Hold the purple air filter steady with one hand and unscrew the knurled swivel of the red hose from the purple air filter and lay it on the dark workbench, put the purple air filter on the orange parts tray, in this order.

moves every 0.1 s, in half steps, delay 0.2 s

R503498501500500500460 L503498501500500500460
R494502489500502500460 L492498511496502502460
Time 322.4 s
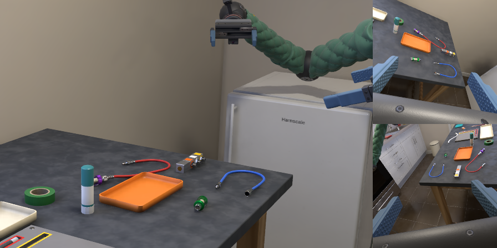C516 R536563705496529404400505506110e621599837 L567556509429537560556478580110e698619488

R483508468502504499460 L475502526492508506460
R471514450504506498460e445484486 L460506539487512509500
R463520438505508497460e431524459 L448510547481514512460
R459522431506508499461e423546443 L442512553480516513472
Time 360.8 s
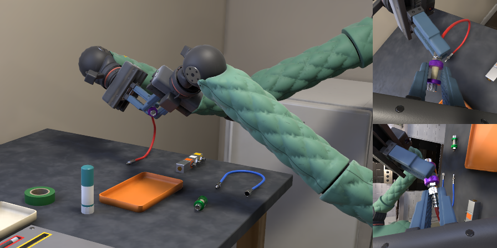C516 R483590597560549437430571488012e541606711 L481589591449560561581557512020e612619520

R492498502481502618500e519536580
R492496502482500620500e531548576
R492494502481500618500e540556572
R494492501481500618500e547564568
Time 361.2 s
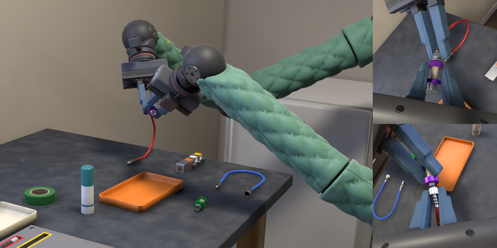C516 R480591597503570428402489486012e545612730 L481589591449561561581557511020e612618520

R495490503481500618500e557574556
R496488502482500618500e565580543
R499486503482500620500e574586525
R504488500483500615500e577590500
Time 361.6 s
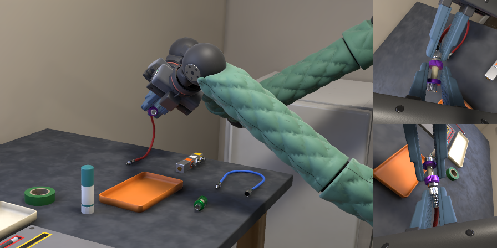C516 R478590597452537421446416493012e556627743 L481589591449561561582557511021e612618520

R507490501486500591500e572584474
R505492502491500561510e553562463
R505494502493500531508e528532476
hold
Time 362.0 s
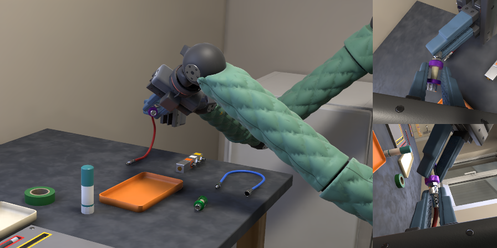C516 R479588597442487420518402503012e572645740 L481589591449561560582557511021e612618520

R499498503500500500500
R499500503501500493500e495496494
R499500503503500471500e491494487
R501502502507498444500
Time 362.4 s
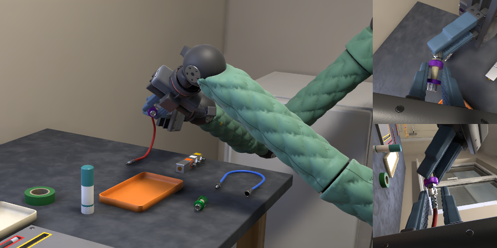C516 R479588597443481420526404505020e573646739 L481589591449561560581557512020e612618520

R500502500512498419500
R503504501514498402500
R505504502517498390500e432436452
R506504503519498382500
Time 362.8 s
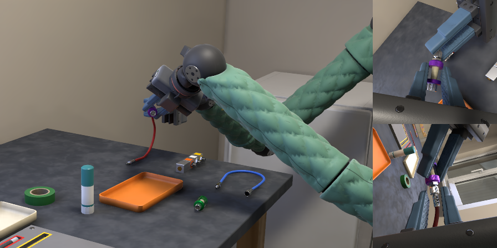C516 R478589597442513419480402499020e566640735 L481589591448561560581557512020e612618520

R511504503519498382500
R511502503518498380500e439424419
R512500505520498379500e450430409
R513496504519496382500e460436406
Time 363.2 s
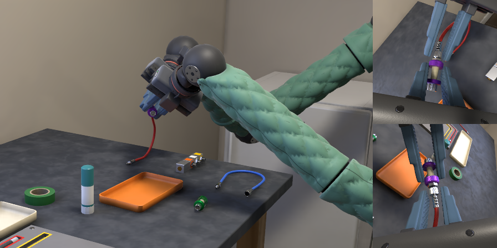C516 R480591597477561424413452488020e552625722 L481589591448561560581557512020e612618520

R512494505518498380500e468442404
R511494503518498380500e479450405
R511494503517498381500e489460406
R510492502518498380500e498466411
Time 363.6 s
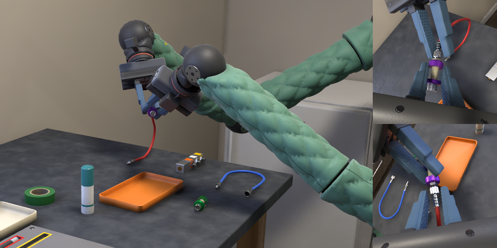C516 R482590597538564433409539486020e546614704 L481589591448561560581557512020e612618520

R508490503518498380500e507478418
R507488501518498382500e514496432
R505492502513498405500e509504470
R504492503510498429480e498500505
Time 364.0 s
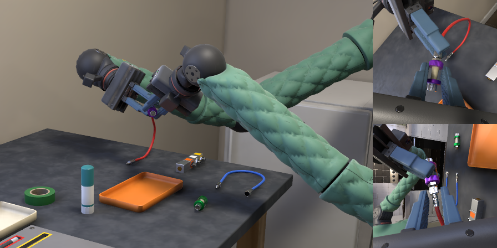C516 R483589598578518440473596494020e548612689 L481589591448561560581557512020e612618520

R501492506506500459500e492492511
Re491486500
R501496502
R501498502500500504500
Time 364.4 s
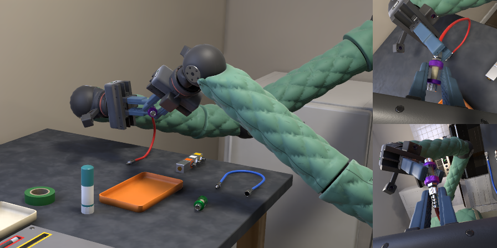C516 R483588598580486441518598501012e549615691 L481589591449561560581557512020e612618520

R501500502497500524500e472456512
R501500502492502549500e458438540 L503496501
R500502504488502581500
R500504504485502605500
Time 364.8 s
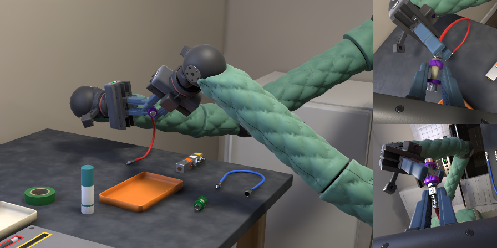C516 R483588597581494441506600499012e545610697 L481589591448561560581557512020e612618520

R499504503482502618500
R495504503481502623500
R493504504481502623500
R491502505482502618500
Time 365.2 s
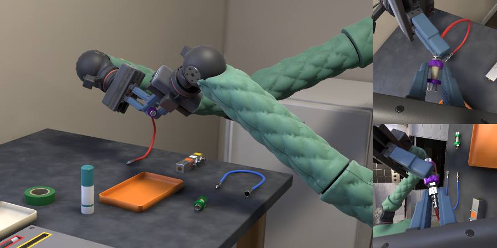C516 R483590597563546438435575489012e540604712 L481589591449560561581557512020e612619520

R490498503483500615500 L499498503
R492496502483500610500e524540564
R494494501482500609500e539562552
R494494501482500616500
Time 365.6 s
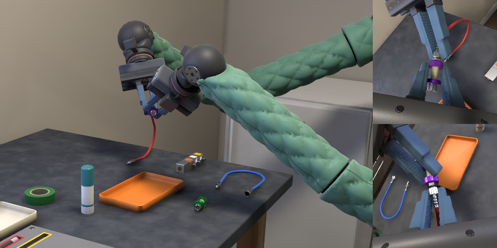C516 R481591597517570430402509485012e541606726 L481589591449560561581557511020e612618520

R495490503482500618500e552572556
R496488505483500622500e564580548
R497486504482500620500
R501486502482500620500
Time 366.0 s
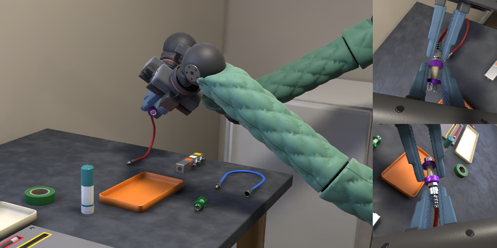C516 R479590597462551422428432490012e550619740 L481589591449561561582557511020e612618520

R505488502485500605500e575590488
R507490501490500584500e570582466
R507492501493500551500e541550467
R505494502496500522500
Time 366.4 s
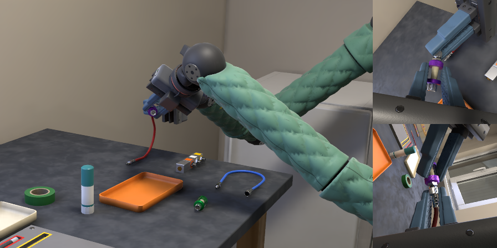C516 R478588597441492420510401503012e570643741 L481589591449562560582557511021e612618520

hold
hold
R502496504500500500500
hold
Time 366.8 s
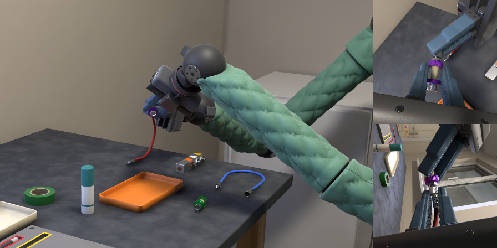C516 R479588597443481420526404505012e573646740 L481589591449561561581557511020e612618520

hold
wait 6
R502496504500500500510
R502496504500500500508
hold
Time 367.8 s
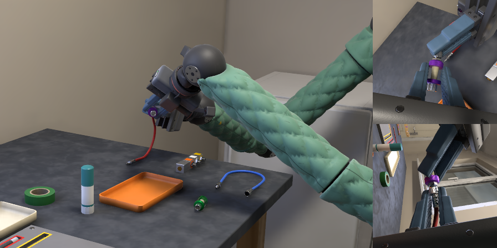C516 R478588597443481420526404504012e572645740 L481589591449561561581557511020e612618520

hold
R501498502498500492500
R503500501502500470500e493496486
R503500501507498444500
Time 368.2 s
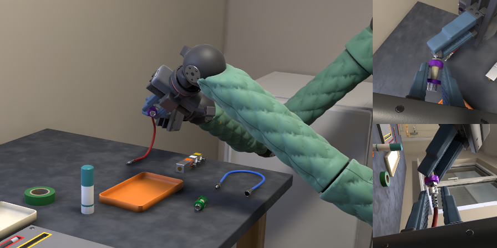C516 R478588597443482420525403504020e572646740 L481589591448561560581557512020e612618520

R503502501512498419500
R504504503515498404500
R505506502518498391500
R506504503518498382500e426424441
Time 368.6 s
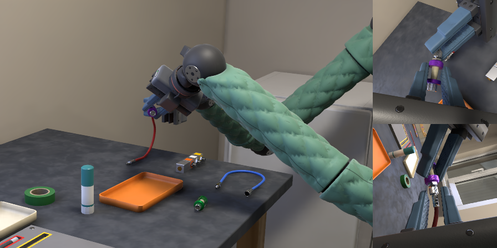C516 R479589597442513419480402498020e565639736 L481589591448561560581557512020e612618520

R508502503520498379500
R511502503520498379500e439426417 L503496501
R512500505519498382500e451432411
R513498504518498380500e462438405
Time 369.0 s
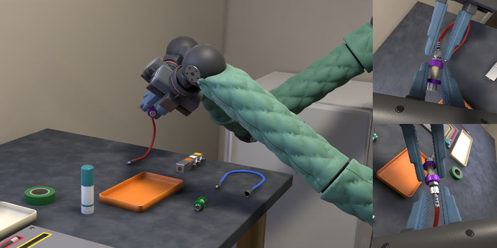C516 R479590597477561424413452488020e551624724 L481589591448561560581557512020e612618520

R513494502517498378500e470442403
R513494502517498381500e479452403 L502496504
R511492503518498382500e489460406
R509490504519498382500e497468409
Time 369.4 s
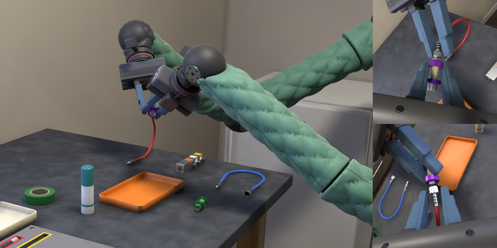C516 R482590597538564433409539486020e546613705 L481589591448561560581557512020e612618520

R508488503518498380500
R507490501516498383500
R505492502513498405500e510504468
R505492502510498429480e499500503
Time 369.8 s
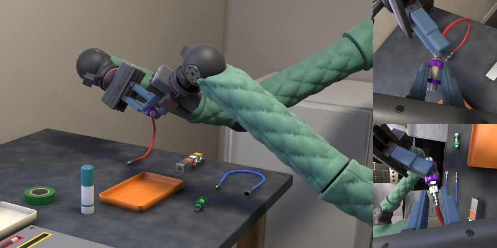C516 R483589598578518440473596495020e548612690 L481589591448561560581557512020e612618520

R501492506506500461500e492490511
R500496504502500486500e493484499
hold
R503498501499500503500
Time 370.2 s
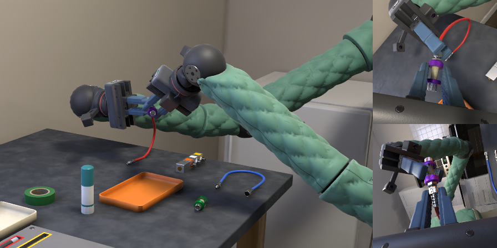C516 R483588598580488441516599501012e549615692 L481589591448561560581557512020e612618520

R501498502496502522500e475460513
R502500504492502549500e457436538
R503502505488502581500
R500504504485502605500
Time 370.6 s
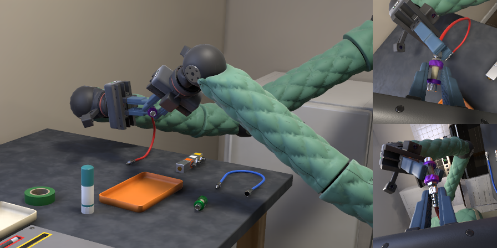C516 R483588597581494441507600499012e545610697 L481589591448561560581557512020e612618520

R498506501482502618500
R496504502482502620500
R495504503482502620500
R492500502482500618500
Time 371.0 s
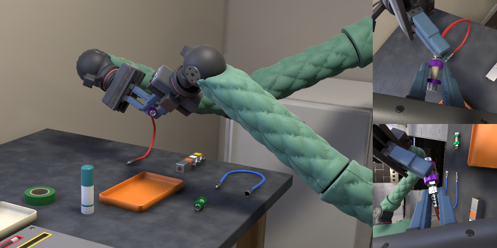C516 R483590598568539438444582490012e540604708 L481589591449560561581557512020e612619520

R492498502482500613500
R494496501483500606500e524540564
R494496501482500609500e537562553
R494492501482500613500
